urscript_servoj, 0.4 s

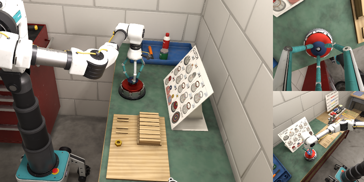R joints 71 -11 -87 68 70 -90 -138, 542 228 99, 0 -1 -100, -80 -60 1, 49, tips 0 -29 199, 28 16 200, -27 15 199. Torso joints 498. Base. Camera 531 -932 977, 2 77 -64, 100 2 7
servoj([1.2428, -0.1879, -1.5112, 1.1887, 1.2238, -1.5677, -2.4142])
rq_move(183)
set_thumb([0.000, -0.029, 0.199])
set_index([0.028, 0.016, 0.200])
set_middle([-0.027, 0.015, 0.199])
set_torso([0.498])
set_base([0.000, 0.000, 0.0000])

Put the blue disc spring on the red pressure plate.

servoj([1.2206, -0.1944, -1.5267, 1.1616, 1.2107, -1.5433, -2.4283])
rq_move(205)
set_thumb([0.000, -0.015, 0.195])
set_index([0.007, 0.004, 0.194])
set_middle([-0.008, 0.004, 0.193])
